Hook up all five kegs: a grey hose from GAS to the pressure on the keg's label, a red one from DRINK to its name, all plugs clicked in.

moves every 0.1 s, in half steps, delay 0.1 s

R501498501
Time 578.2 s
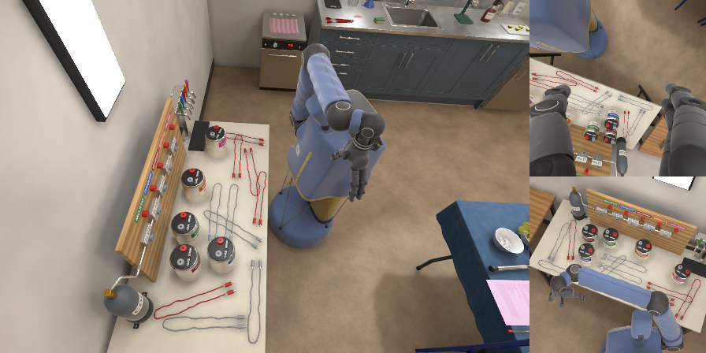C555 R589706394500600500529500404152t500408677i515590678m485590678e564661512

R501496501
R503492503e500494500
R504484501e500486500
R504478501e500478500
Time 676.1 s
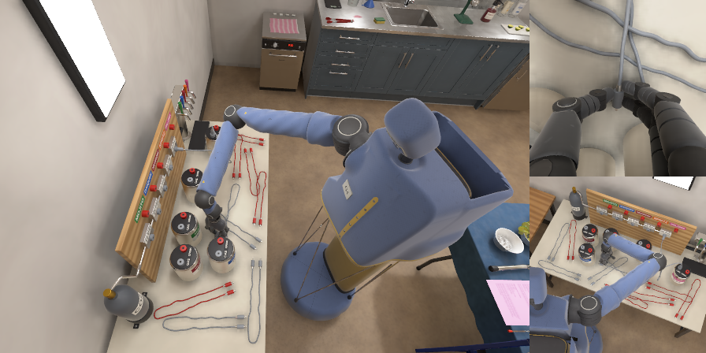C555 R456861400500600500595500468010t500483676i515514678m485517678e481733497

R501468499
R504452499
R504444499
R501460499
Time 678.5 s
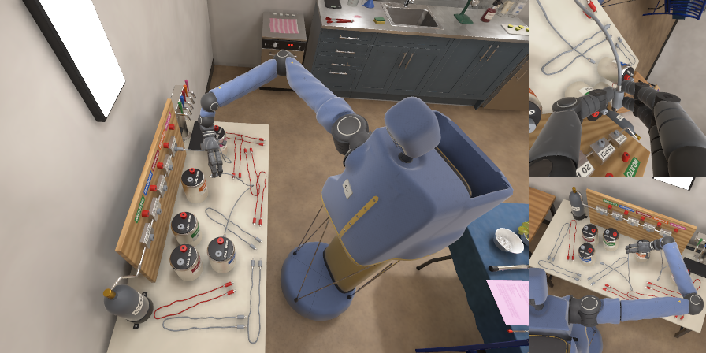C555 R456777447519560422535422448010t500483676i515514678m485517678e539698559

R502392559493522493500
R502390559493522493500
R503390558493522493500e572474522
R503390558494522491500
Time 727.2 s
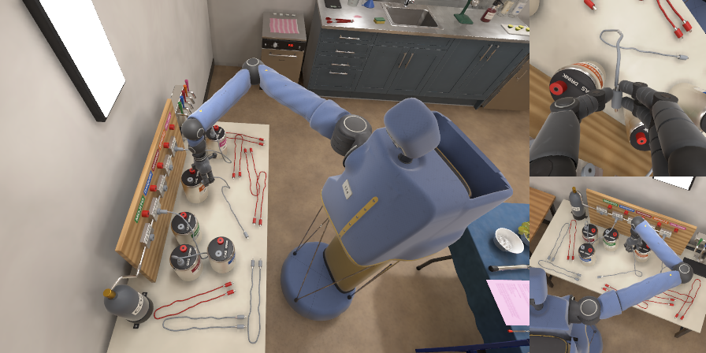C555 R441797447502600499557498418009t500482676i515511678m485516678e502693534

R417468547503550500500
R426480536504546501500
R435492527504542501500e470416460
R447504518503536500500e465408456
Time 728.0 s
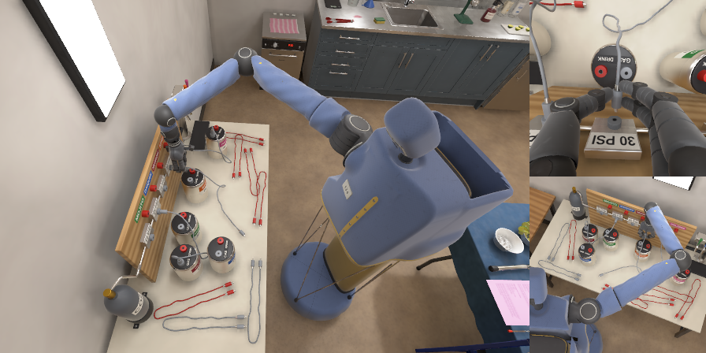C555 R411791463504600500498500400009t500482676i515511678m485516678e493676524

hold
hold
R503496497501500501500
hold
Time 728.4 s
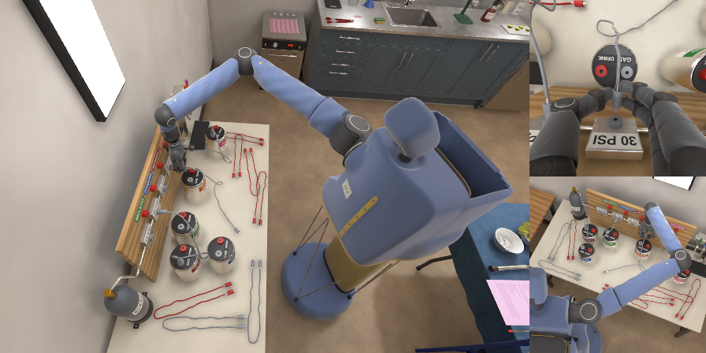C555 R410791463504600500497500400009t500482676i515511678m485516678e493676524

hold
hold
hold
hold
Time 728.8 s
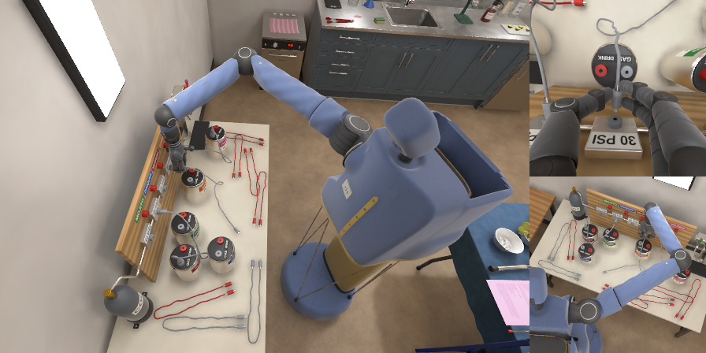C555 R410791463503600500497500400009t500482676i515511678m485516678e493676524

hold
hold
hold
hold
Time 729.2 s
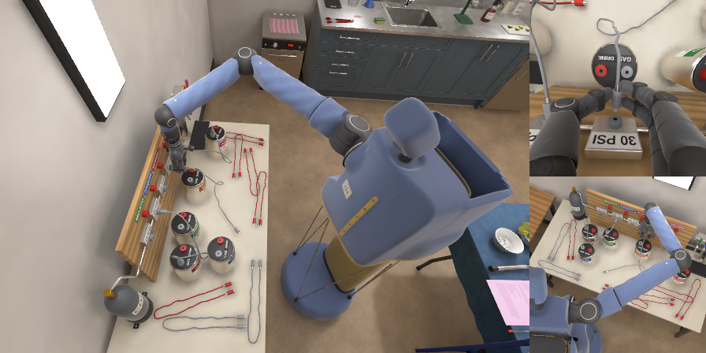C555 R410791463503600500497500400009t500482676i515511678m485516678e493676524

hold
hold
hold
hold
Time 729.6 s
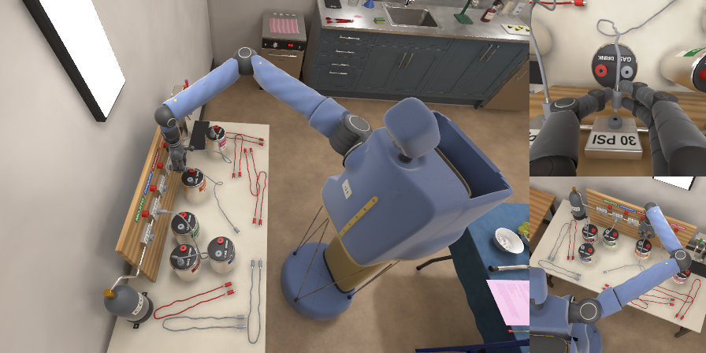C555 R410791463503600500497500400009t500482676i515511678m485516678e493676524

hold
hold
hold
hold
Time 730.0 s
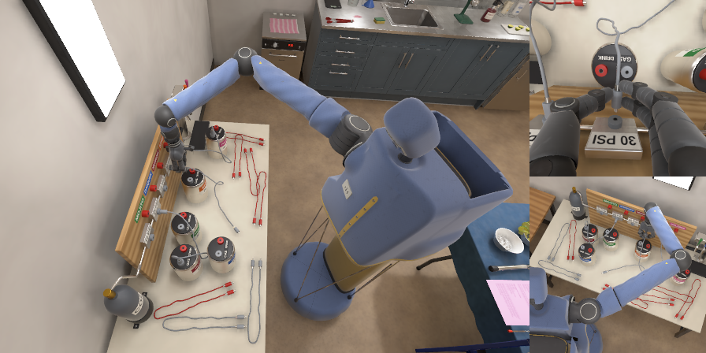C555 R410791463503600500497500400009t500482676i515511678m485516678e493676524

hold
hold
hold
R501496499
R493494498
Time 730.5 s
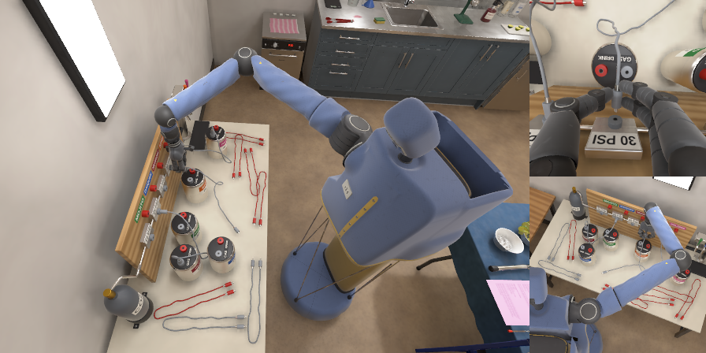C555 R410791463503600500497500400009t500482676i515511678m485516678e493676524

R484492498
R482494498
R484498498
R490502498
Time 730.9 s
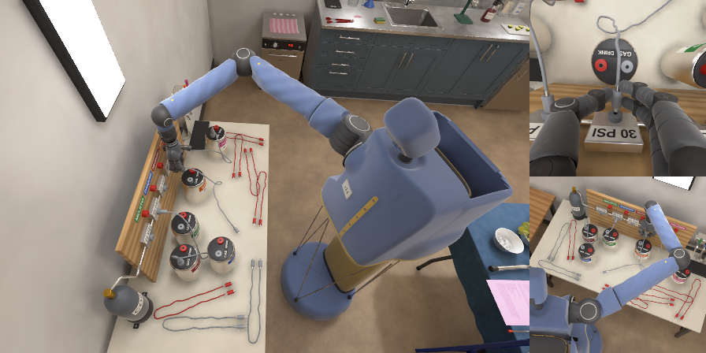C555 R407791463503600500497500400009t500482676i515511678m485516678e492675522

R494502500
R497504500
R496502499
R496500499
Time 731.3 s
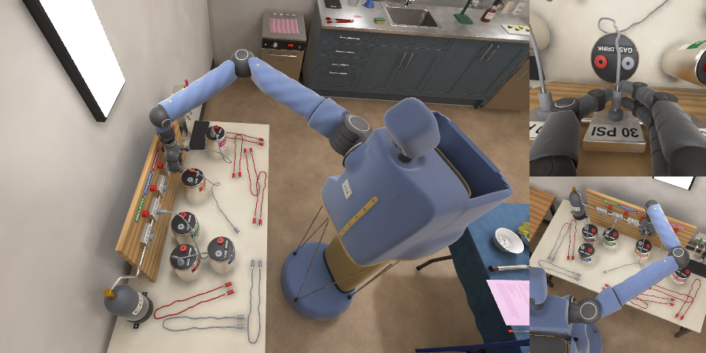C555 R405792463503600500497500400009t500482676i515511678m485516678e490676520

R496496499
R496494499
R493494498
hold
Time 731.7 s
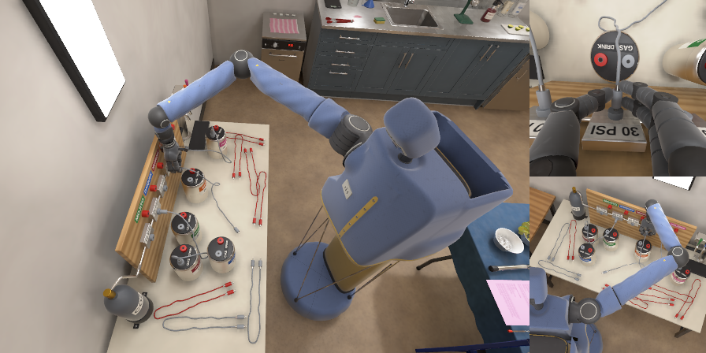C555 R404792463503600500497500400009t500482676i515511678m485516678e489676519

hold
hold
hold
R492494500
R484496498
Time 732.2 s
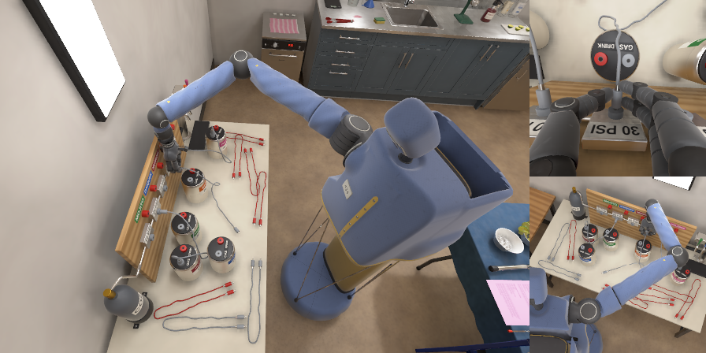C555 R403792463504600500497500400009t500482676i515511678m485516678e489676519

R480496497
R476494498
R482496498
hold
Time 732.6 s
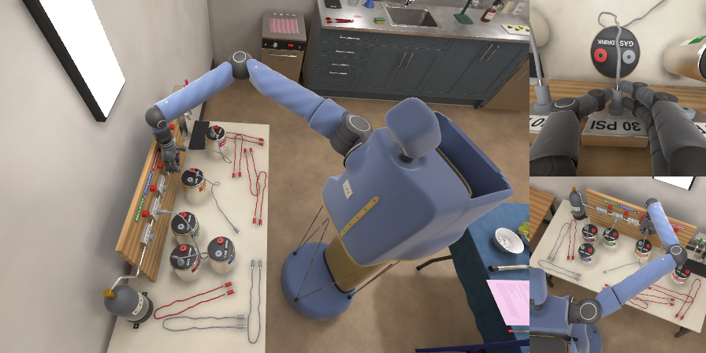C555 R401793463504600500497501400009t500482676i515511678m485516678e487677517

hold
hold
hold
hold
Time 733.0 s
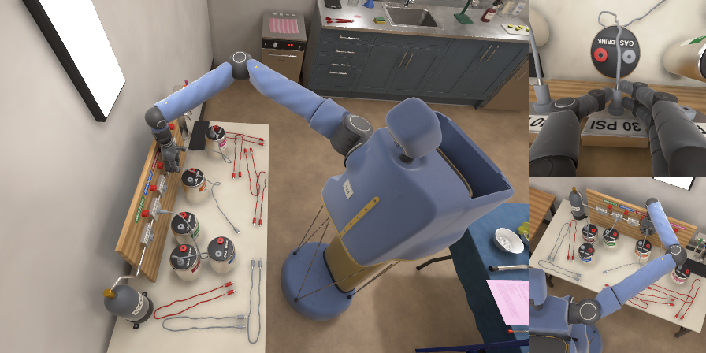C555 R401793463504600500497501400009t500482676i515511678m485516678e487677516

R499494499
R509492497
R510494499e504494504
R509494497e501496501
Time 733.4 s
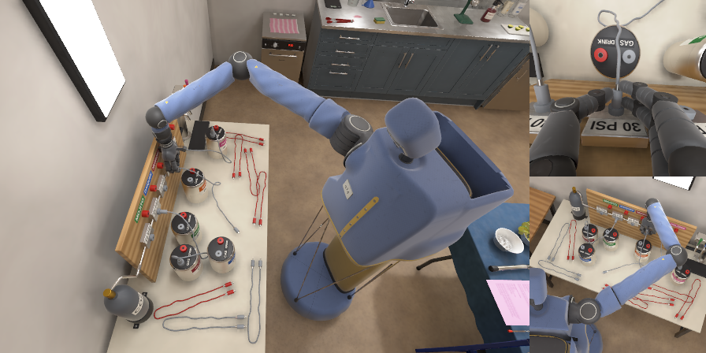C555 R401793463503600500497500400009t500482676i515510678m485516678e488677518

R507492496
hold
hold
hold
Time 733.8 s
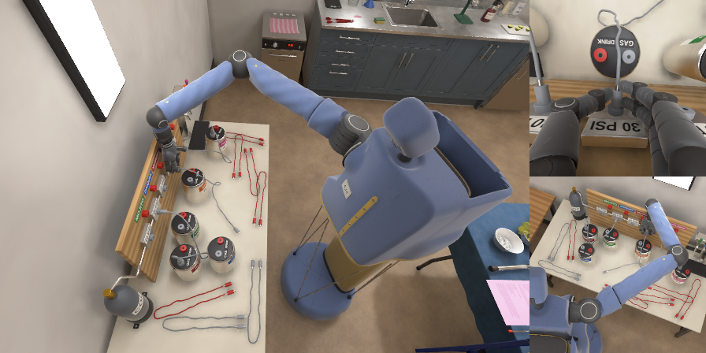C555 R401793463503600500497501400009t500482676i515510678m485516678e488676518

Rt500517492i500489494m500487494
R506494497t500503498i500503498m500499498
Rt500494501i500512500m500507500
Rt500493501i500513501m500508500
Rt500493501i500511502m500508501
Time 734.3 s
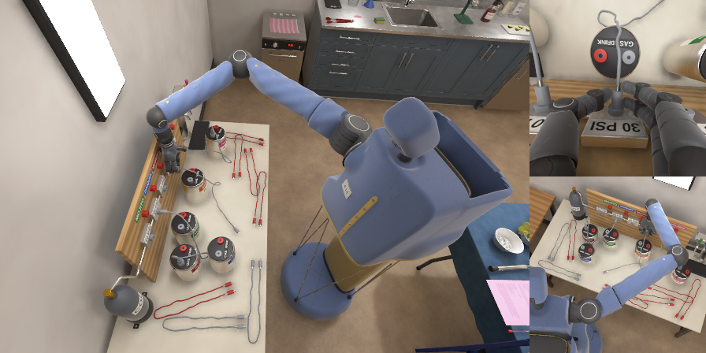C555 R402793463503600500497501400014t500480676i515514676m485518677e489676518

Rt500496501i500505501m500504501
Rt500499500m500501500
hold
R501496499
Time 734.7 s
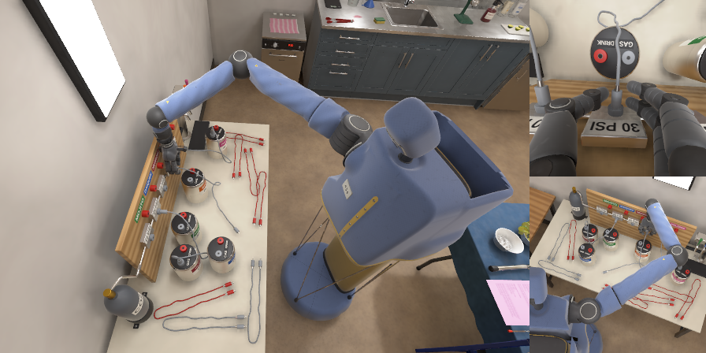C555 R402792463503600500497500400028t500474677i515524678m485525678e488676518

R501494499
R504488499
R510480499
R513468499e504480501
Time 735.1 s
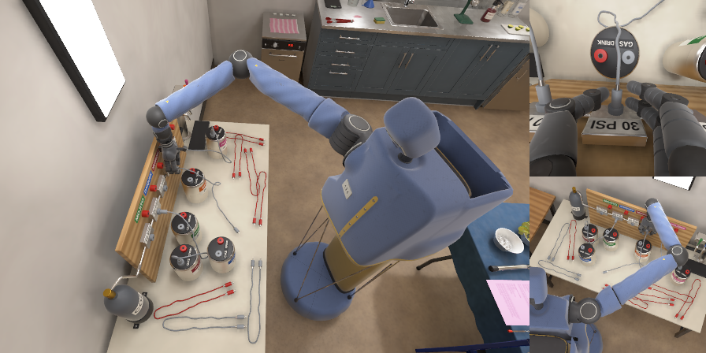C555 R402792463503600500497500400028t500474677i515524678m485524678e489676518

R513462499e503468497
R509470497e500476494
R506488497
hold
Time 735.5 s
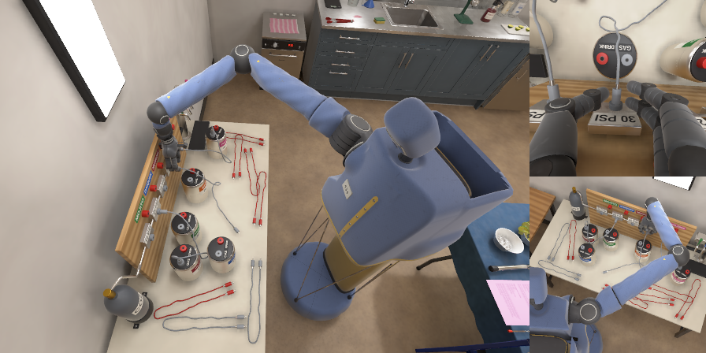C555 R403786463503600500497500400028t500474677i515524678m485524678e490670519

hold
R523490495499486501500
R547486488497470503500
R565490478497456503500
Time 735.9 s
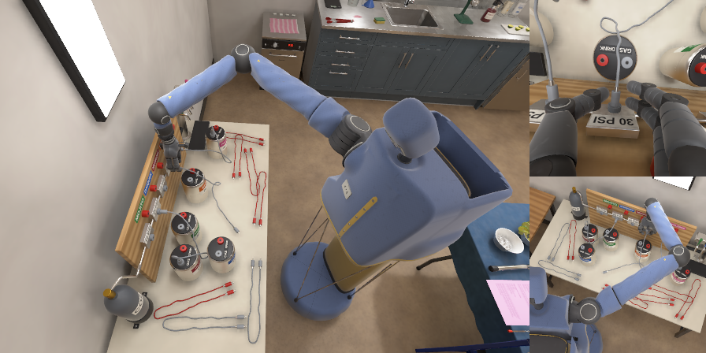C555 R406785463503600500504500400028t500474677i515524678m485524678e491670520

R576504466497448503500
R583524453499440501500e515506519
R586538442499436501500e508508511
R586546436499438501500e501512504
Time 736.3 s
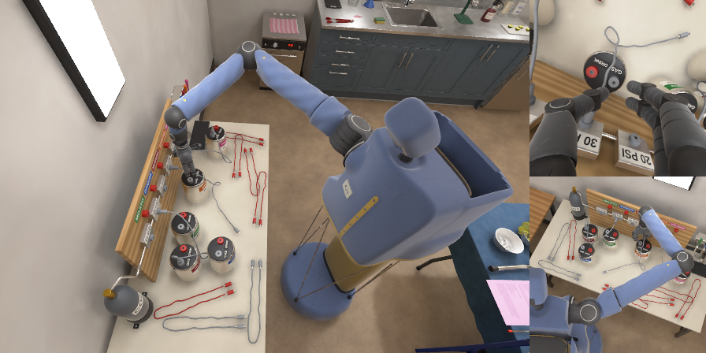C555 R422788455500600500543499410028t500474677i515524678m485524678e497670527

R586552436499440499500e493514496
R586554436499440499500
R583556436499440499500
R582556435497442500500
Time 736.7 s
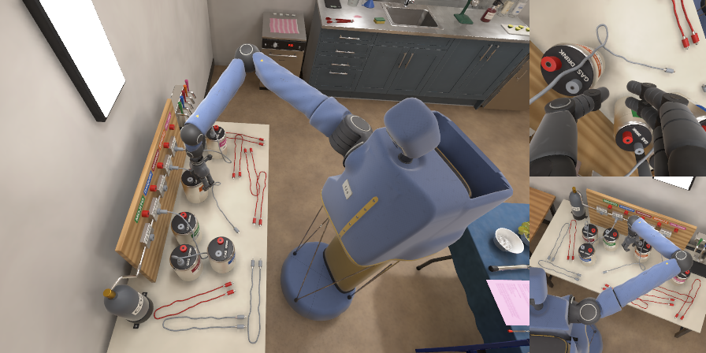C555 R437799443500600500575500433028t500474677i515524678m485524678e495672525

R580558436497442500500e475520474
R580560436497442500500e469520466
R577560436499444501500e467524463
R576562438499444501500e465532458
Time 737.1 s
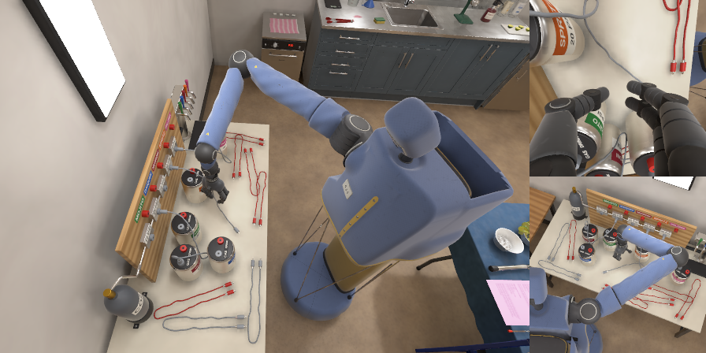C555 R454812429501600500596499472028t500474677i515524678m485524678e489676519

R576562438497442500500e464534454
R576564440499440499500e461534448
R570564443499442501500e461540443
R562564449499444501500e464542443
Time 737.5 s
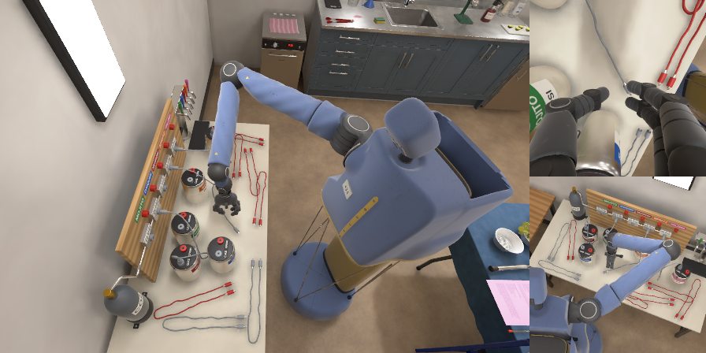C555 R472828415501600500598499520028t500474677i515524678m485524678e480682507

R553562457499448501500e471546453
R543558467497452500500
R534552475499456501500e501582499
R523546483499462501500e512588516
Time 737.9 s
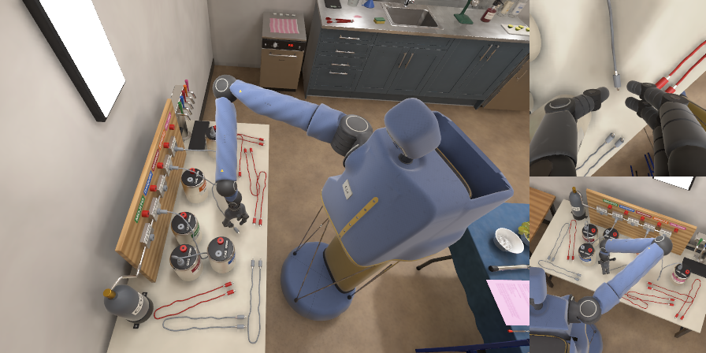C555 R482842406500600500583500555028t500474677i515524678m485524678e473691495

R513538493500472500500e508560509
R504520496500484500500e501522499
hold
hold
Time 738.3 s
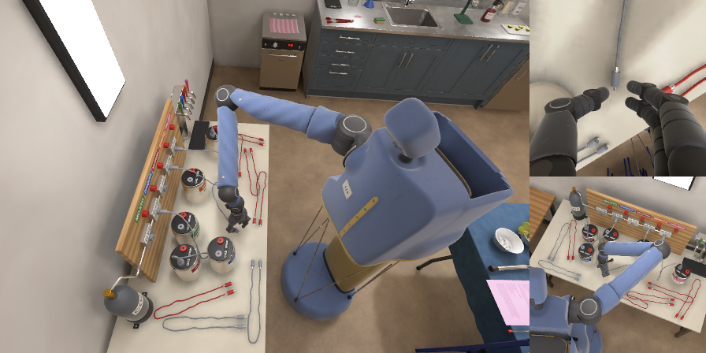C555 R484849405500600500572499569028t500474677i515524678m485524678e473704495

hold
R494510506499502501500
R483524511499504501500
R479530515500504500500
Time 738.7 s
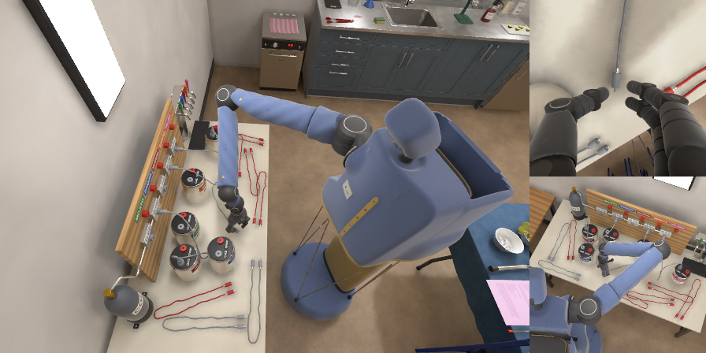C555 R483850405500600500573500569028t500474677i515524678m485524678e474704496

R483528514500504500500
R491528508
R499526501
R501522499
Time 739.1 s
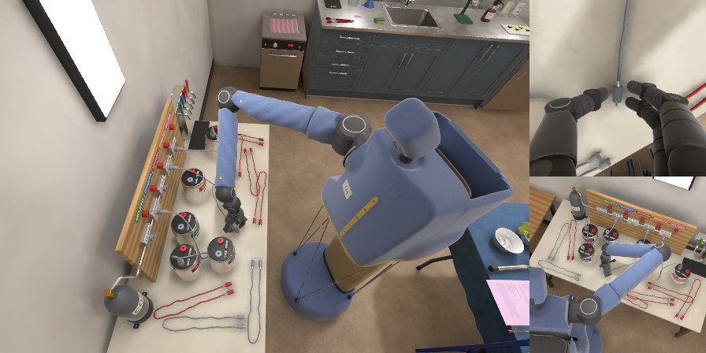C555 R479857408500600500574500567028t500474677i515524678m485524678e475708497

R501518499
R501508499
hold
hold
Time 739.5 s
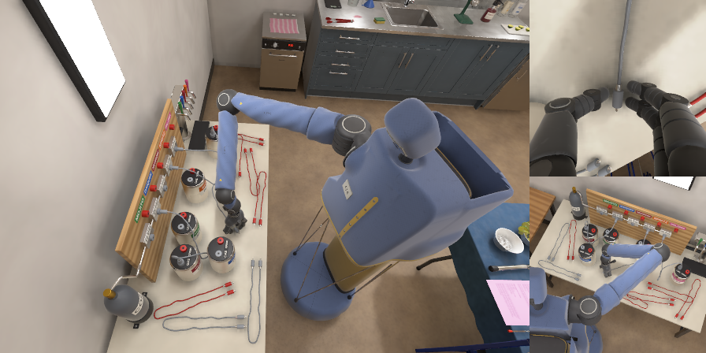C555 R479861408500600500574500567028t500474676i515524678m485524678e475710496

R501500499t500504500i500496500m500496500
R501502499t500505500i500495500m500495500
R501504499m500495500
Rt500505500i500495500m500495500
R503506500t500505500i500495500m500495500
Rt500505500i500495500m500495500
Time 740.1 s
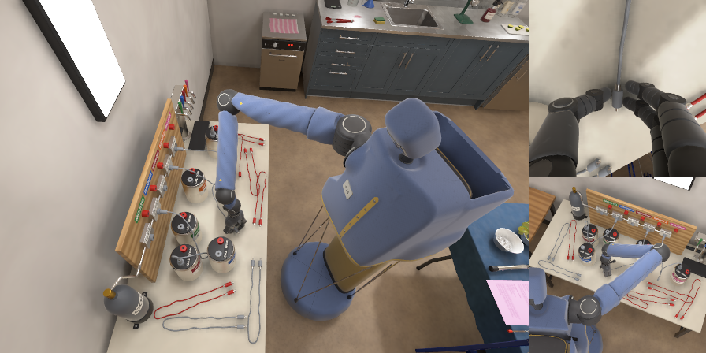C555 R479861408500600500574500567019t500478677i515520678m485519678e475711496

Rt500501500i500495500m500499500
Rt500499500i500495500
Ri500495500
Ri500495500m500501500
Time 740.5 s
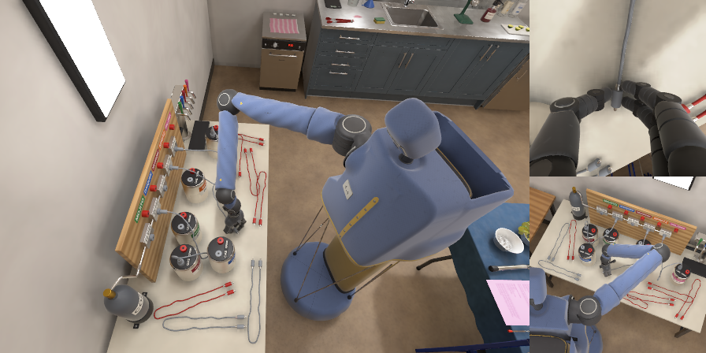C555 R479861408499600499574501567014t500479677i515515678m485517678e475711496

R504504501i500495500
R503502500t500501500i500499500m500499500
R503500500t500511496i500494497m500492497
R503496500t500521491i500487494m500484494
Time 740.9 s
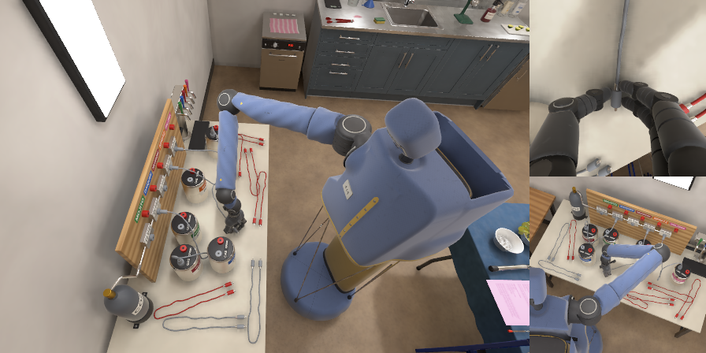C555 R479861408500600499574501567014t500478677i515512678m485518678e475711496

R504486499t500526488i500482491m500480492e499488501
R503470497i500481491
R503452497
R503444500
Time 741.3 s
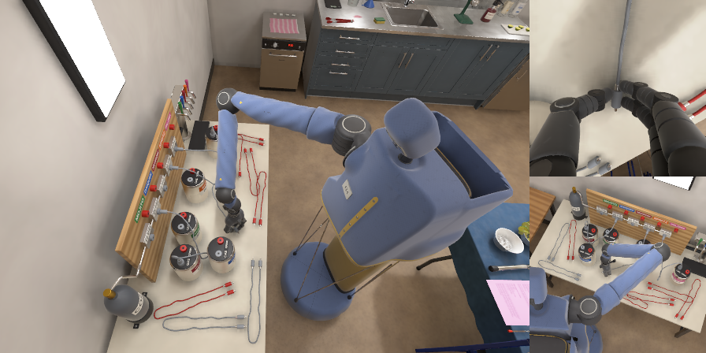C555 R479858408500600499574501567009t500481676i515511677m485515678e475708497

R501460499
R501484499
hold
R501498499
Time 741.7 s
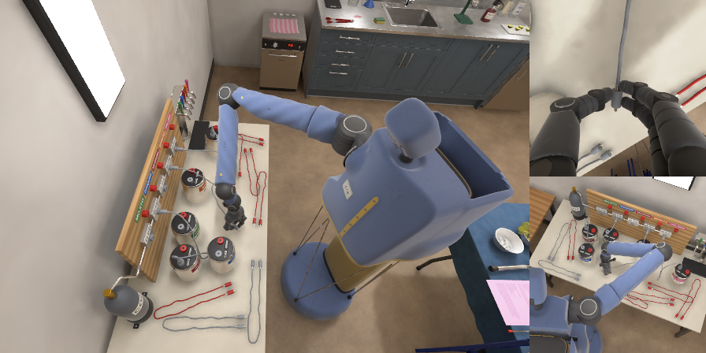C555 R479851408500600499574501567009t500481676i515511677m485515678e475704499

hold
R501494499501506499500
R500478500497534491500
R497460500492562486500e526488547
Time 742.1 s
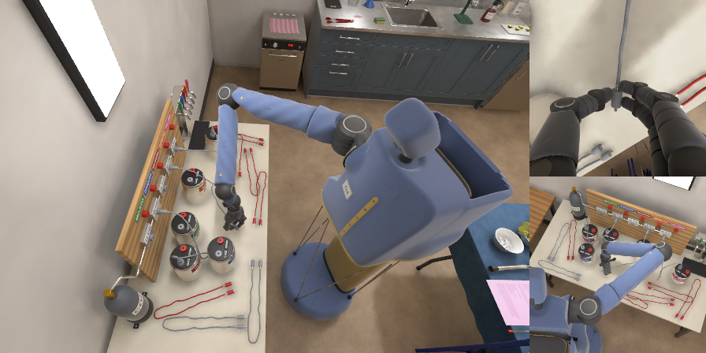C555 R479851408501600500575500566009t500481676i515511677m485515678e475704498

R496448501490576481500e536486563
R494440503489580480500e543486567
R493436504489580480500e548484573
R491432506489580480500e555486577
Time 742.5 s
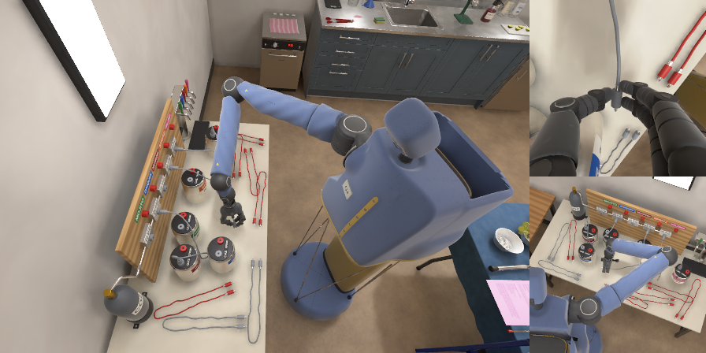C555 R479842408509599492596493528009t500481676i515511677m485515678e482701510

R493430507488580479500e561490577
R490428507488578479500e567484580
R489426508486578480500e572486580
R489424508485578484500e581490580
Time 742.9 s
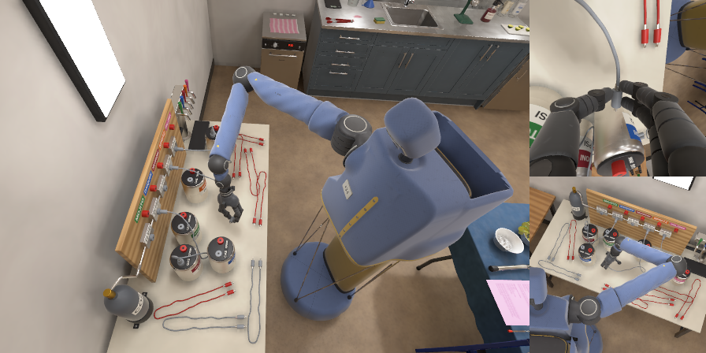C555 R476826409514596474591477465009t500481676i515511677m485515678e494698526

R491428508483576486500e586494581
R489426511482576487500e589492575
R491434511479576490500e598502575
R489432511476574493500e601498570
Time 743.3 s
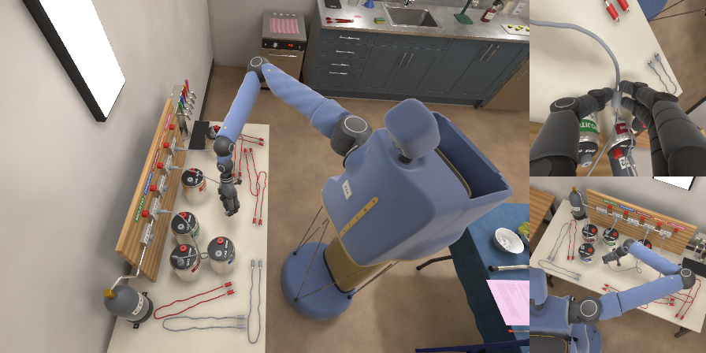C555 R474813411506591459560464429009t500481676i515511677m485515678e511696542

R490442510475572494500e597500562
R487444507475572497500
R486452505473572498500
R484456504470570498500
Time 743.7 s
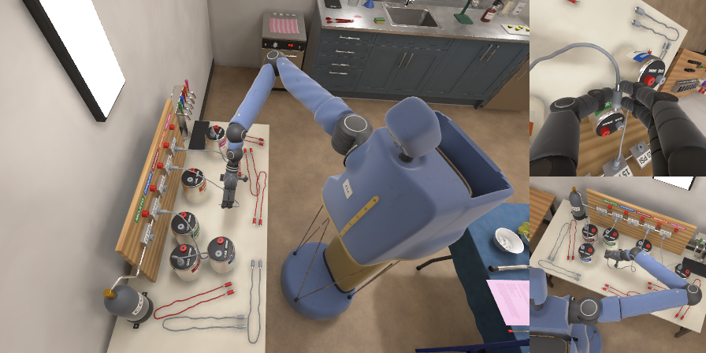C555 R470799413485583447514448416009t500481676i515511677m485515678e530695554

R484466501466568497500
R482472498463568497500
R479480495462568495500
R476484493459566495500
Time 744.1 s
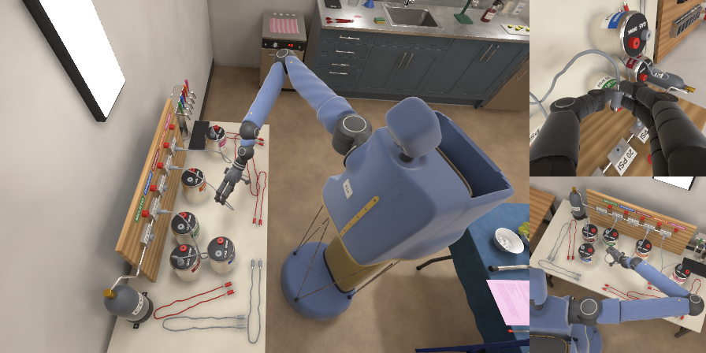C555 R465790414455570445468429437009t500481676i515511677m485515678e541696560

R472490485455564494500
R471496481453562492500
R465502475451560492500e442532469
R461504471446560493500e424542456
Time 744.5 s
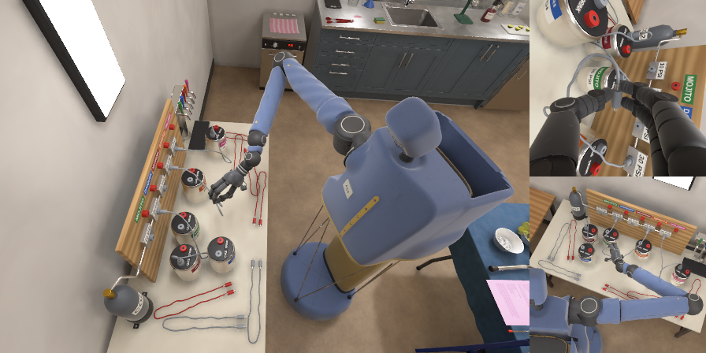C555 R458787412433557451443419483009t500481676i515511677m485515678e537700558

R452508465442556495500
R450514460441554496500
R444518457439550498500
R440520452436544500500
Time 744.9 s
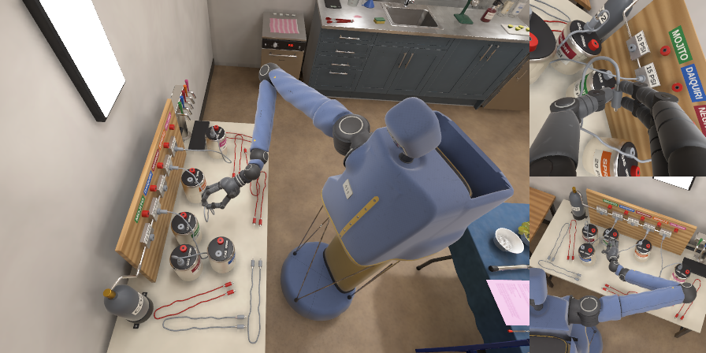C555 R447788406418543461443428540009t500481676i515511677m485516678e520711547

R433522448433538506500e422614400
R432524447433534512500e431620391
R436522451438528516500e448616395
R444522457440522519500e463606402
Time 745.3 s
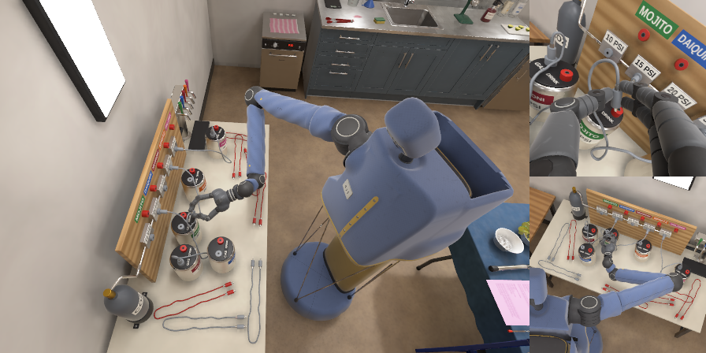C555 R432792396408525469461458582009t500482676i515511677m485516678e504733527

R455520465446518522500e482602415
R465520473453514520500e507604432
R482514481471508514500e516576459
R497506491490504507500
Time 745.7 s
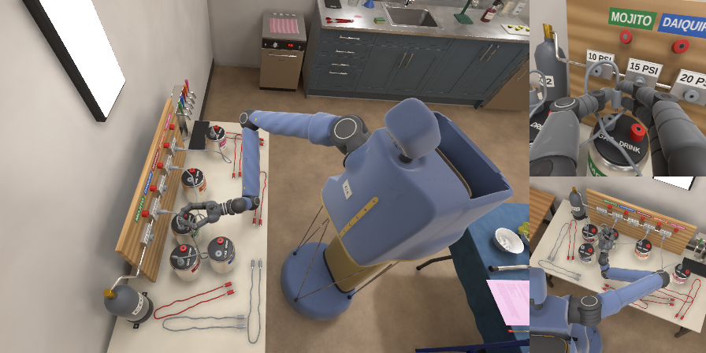C555 R421796390403502476476491597009t500482676i515511677m485516678e500754510

hold
hold
hold
hold
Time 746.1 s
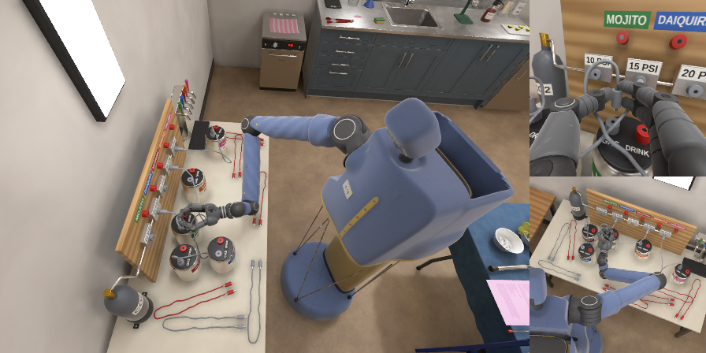C555 R421797389403499478478495597009t500482676i515511677m485516678e501758508

R501498496
hold
hold
hold
